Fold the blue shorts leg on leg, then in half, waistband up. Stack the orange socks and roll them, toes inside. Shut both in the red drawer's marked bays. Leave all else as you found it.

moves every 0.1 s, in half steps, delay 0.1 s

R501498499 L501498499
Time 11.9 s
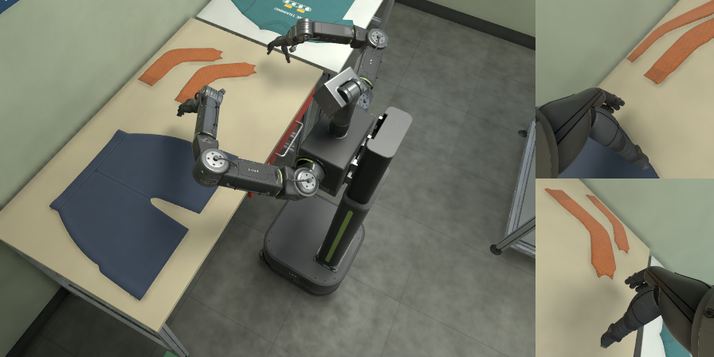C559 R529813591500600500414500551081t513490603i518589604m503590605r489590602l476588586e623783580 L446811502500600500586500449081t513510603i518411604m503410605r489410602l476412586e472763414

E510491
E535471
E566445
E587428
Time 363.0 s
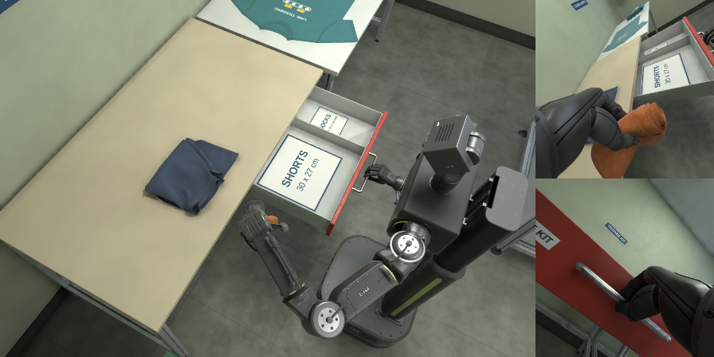C559 R622859470427557537449418526000t513533604i518543605m503542604r490547601l477548592e706811496 L510792386507600503511502401012t512483605i517458605m504459607r489459603l477441591e551772307

R517494494e511494495
R519494493e512492496
R519494493e512492496
R519494493e512492494
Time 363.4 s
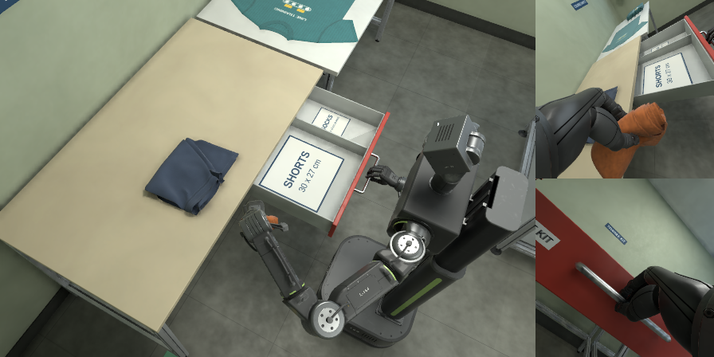C559 R624859469427557537449418526000t513533604i518543605m503542604r490547601l477548592e707810495 L510792386507600503511502401012t512483605i517458605m504459607r489459603l477441591e551772307

R517494494e512492494
R519494493e512492494
R519494493500502500500e511494495
R519494493e511494495
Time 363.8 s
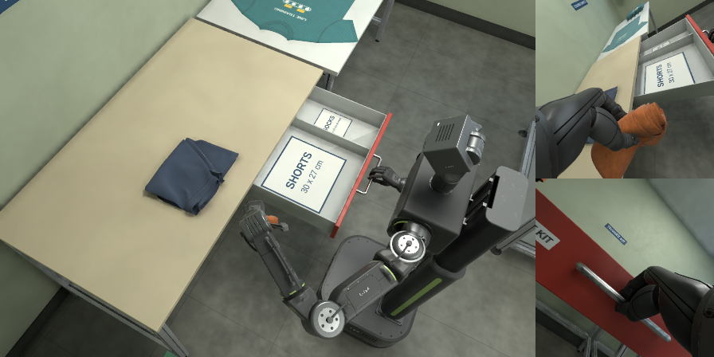C559 R626859468427557537449418526000t513533604i518543605m503542604r490547601l477548592e709809493 L510792386507600503511502401012t512483605i517458605m504459607r489459603l477441591e551772307

R517494494e512492496
R517494494e511492495
R519492493e512492494
R519492493e512492494
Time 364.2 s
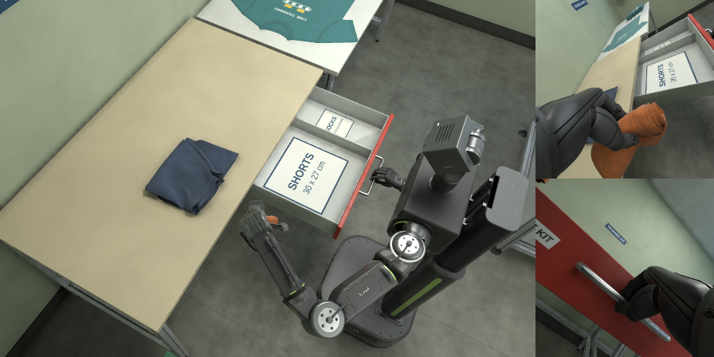C559 R629859467427557538449418526000t513533604i518543605m503542604r490547601l477547592e711809492 L510792386507600503511502401012t512483605i517458605m504459607r489459603l477441591e551772307

R517494494498500501500e511492495
R513494495
hold
hold
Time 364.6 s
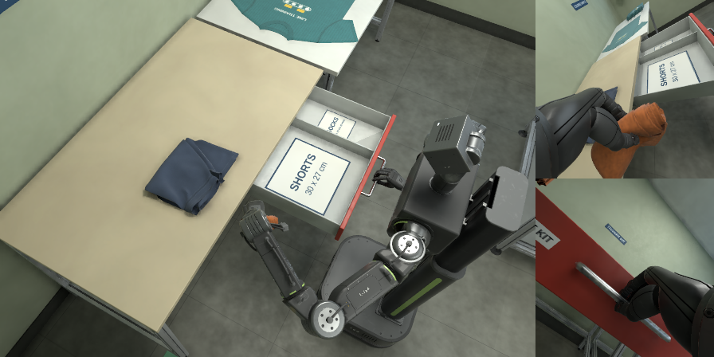C559 R631859466427558538449418526000t513533604i518543605m503542604r490547601l477547592e713808491 L510792386507600503511502401012t512483605i517458605m504459607r489459603l477441591e551772307

hold
R502500499500500500500
hold
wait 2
R502500499500500500500
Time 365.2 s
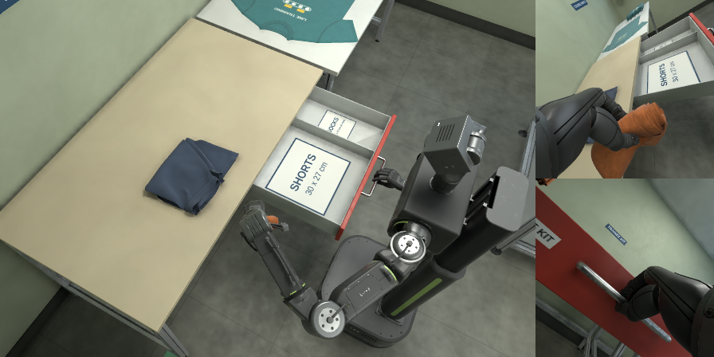C559 R630859466427558538449418526000t513533604i518543605m503542604r490547601l477548592e713808490 L510792386507600503511502401012t512483605i517458605m504459607r489459603l477441591e551772307

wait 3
Rt503526487i498485493m501495498r500498499l501497499
Rt501512495i499493497m501498499r500499500l501499500
Rt500499500i501500500m500501500r500501500l500500499
Rt500499500i501501500l500501500
Rt500499500i500502500m499502500r500502500l500502500
Rt500499500i500502500m499502500r500503500l500502500
Rt500497500i500503500m500504500r500504500l500504500
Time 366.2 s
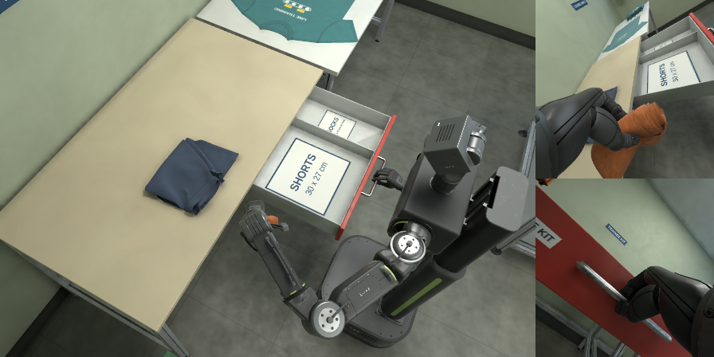C559 R630859466428558538448418526000t513531604i519545605m503544604r490548601l477550592e713808490 L510792386507600503511502401012t512483605i517458605m504459607r489459603l477441591e551772307

Rt500489500i500511500m500509500r500506500l500507500
Rt500484501i499515500m500518501r500510501l499512500
Rt500488501i499513500m501514501r500510501l500511500
Ri499508500m501509501r500508501
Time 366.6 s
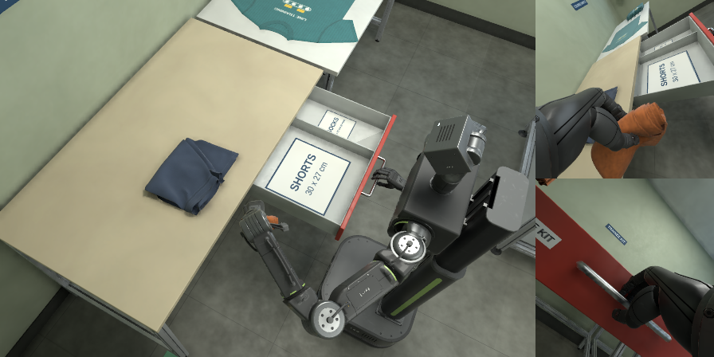C559 R631859466428558538449418526025t513520604i518557605m502557605r490557602l476560592e713808490 L510792386507600503511502401012t512483605i517458605m504459607r489459603l477441591e551772307

hold
Rr500502500
Rm500501500
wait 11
R506492499
